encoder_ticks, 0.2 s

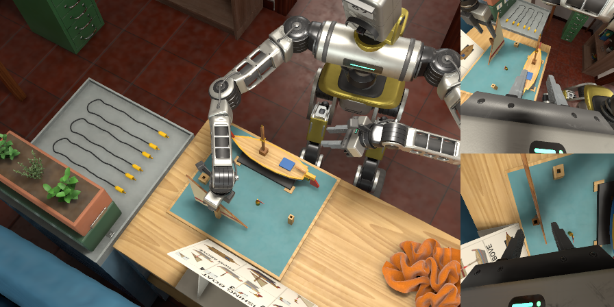R joints 80 34 -75 59 -112 100 124, 569 -317 173, -3 -20 -98, -98 21 -1, 55. L joints 83 42 -71 123 -73 52 -16, 336 -35 331, -6 -81 -58, -100 7 0, 40. Torso joints 427. Base. Camera 1104 57 1681, -41 -23 -88, -35 93 -8
2957,2435,1200,2724,769,3190,3464,55,2989,2520,1241,3447,1215,2637,1862,40,427,0,0,2048

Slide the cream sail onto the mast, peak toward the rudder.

2942,2438,1197,2720,765,3171,3461,55,2988,2520,1241,3447,1215,2637,1862,40,427,0,0,2048
